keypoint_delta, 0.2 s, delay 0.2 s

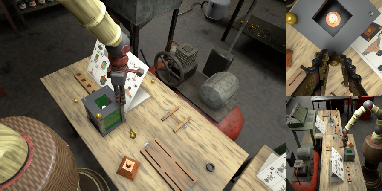R -62 640 484, 0 100 -2, 8 1 100, 23. Camera 863, 5 79 61, 100 -6 0

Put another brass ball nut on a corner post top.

R498510501501500507498499496
